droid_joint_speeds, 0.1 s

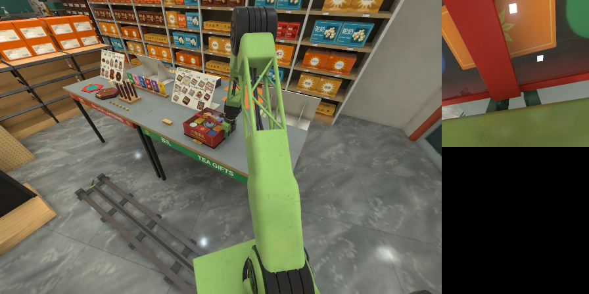R joints 9 45 108 15 22 -62, 842 -106 24, 10 8 -99, 63 -78 0, 22. Torso joints 619. Base. Head -16 43. Camera 20 172 745, 70 -20 -69, -28 -96 0

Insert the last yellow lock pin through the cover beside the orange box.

[0.06, -0.13, 0.07, -0.03, 0.07, -0.02, 0.43, 0.001, 0.000, 0.000, 0.00, 0.00, 0.00]
